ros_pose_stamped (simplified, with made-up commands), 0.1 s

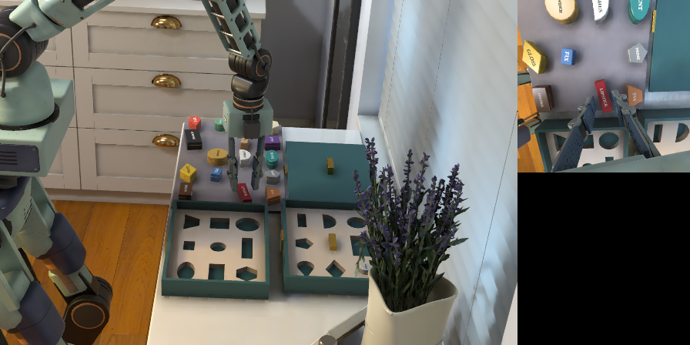R 468 131 58, 0 1 -100, 97 24 1, 34. Base. Camera 466 -1461 1015, 2 86 -51, 100 1 5
pose: {position: {x: 0.4675, y: 0.1314, z: 0.0585}, orientation: {x: 0.616, y: 0.788, z: 0.003, w: 0.000}}
gripper: {position: 0.0340}
base: {forward: 0.0000, left: 0.0000, turn_left: 0.000}

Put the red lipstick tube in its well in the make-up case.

pose: {position: {x: 0.4675, y: 0.1314, z: 0.0455}, orientation: {x: 0.614, y: 0.789, z: 0.004, w: 0.001}}
